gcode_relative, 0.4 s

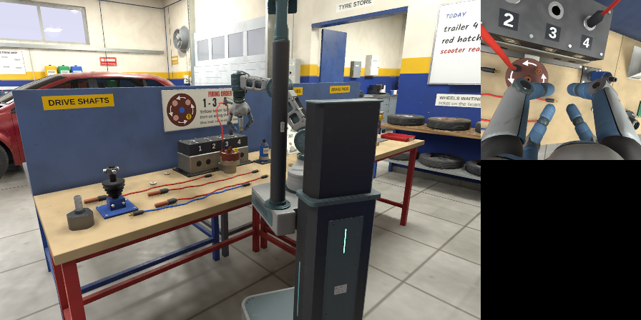R 624 105 243, 33 -12 -94, -20 -98 6, 37, tips 0 -28 158, 28 0 157, 0 28 157, -28 0 157. Base. Camera -951 535 500, 93 -25 -26, -26 -96 -1

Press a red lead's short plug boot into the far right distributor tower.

G91 G1 X-66.6 Y59.8 Z-39.1 A-11.4 B10.4 C18.8 S37.7
